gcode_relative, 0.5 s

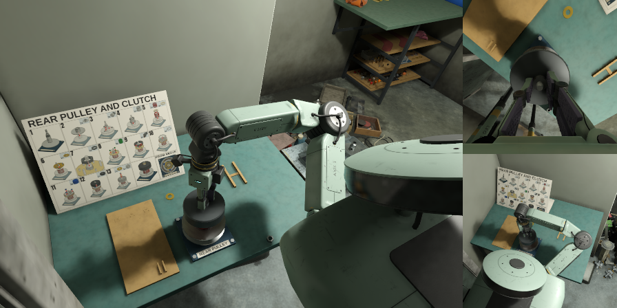R 511 167 1011, -1 0 -100, 69 -72 -1, 24. Base. Camera 51 379 1699, 60 -37 -71, -46 -88 7

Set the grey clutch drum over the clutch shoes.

G91 G1 X0.0 Y0.0 Z-0.3 A0.0 B0.0 C0.0 S35.6
